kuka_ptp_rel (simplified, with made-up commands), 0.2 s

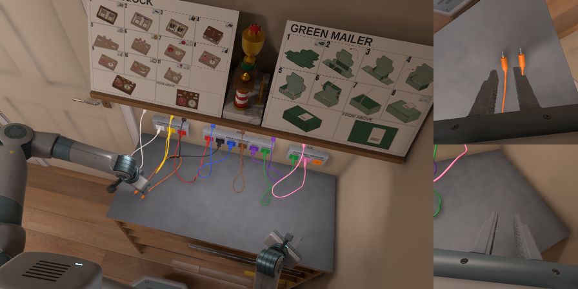R joints -14 22 20 134 2 -81 31, 466 -533 107, 62 -45 -64, -58 -81 0, 30. L joints 84 32 -111 115 68 -68 -115, 525 122 67, 9 -4 -99, 39 92 0, 30. Torso joints 765. Base. Camera 81 -250 1285, 52 8 -85, 21 -98 4

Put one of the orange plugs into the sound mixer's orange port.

L: PTP_REL {A1 -0.42, A2 -0.18, A3 -0.15, A4 -0.37, A5 -0.40, A6 0.24, A7 0.02}
